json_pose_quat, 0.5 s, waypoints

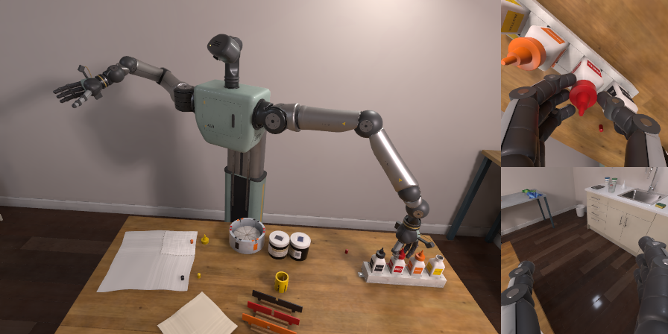R 436 -557 609, 92 -22 -34, -22 -97 3, 126, tips 0 -75 145, 23 74 147, 0 74 147, -23 74 147. L 83 826 140, -5 2 -100, 86 -51 -5, 33, tips 0 25 145, 23 -19 146, 0 -26 147, -23 -18 146. Base. Camera 1171 663 1007, -78 -39 -49, -46 88 5
{"right": {"position": [0.436, -0.557, 0.609], "rotation": [0.076, 0.813, -0.082, 0.571], "gripper": 0.126, "thumb": [0.000, -0.075, 0.145], "index": [0.023, 0.074, 0.147], "middle": [0.000, 0.074, 0.147], "ring": [-0.023, 0.074, 0.147]}, "left": {"position": [0.083, 0.826, 0.140], "rotation": [0.021, -0.868, -0.496, 0.017], "gripper": 0.033, "thumb": [0.000, 0.025, 0.145], "index": [0.023, -0.019, 0.146], "middle": [0.000, -0.026, 0.147], "ring": [-0.023, -0.018, 0.146]}, "base": [0.000, 0.000, 0.000]}

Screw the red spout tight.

{"right": {"rotation": [0.075, 0.813, -0.083, 0.571]}, "left": {"position": [0.084, 0.826, 0.140], "rotation": [0.015, -0.661, -0.750, 0.018], "gripper": 0.044, "thumb": [0.000, 0.030, 0.145], "index": [0.023, -0.028, 0.147], "middle": [0.000, -0.031, 0.147], "ring": [-0.023, -0.028, 0.147]}}
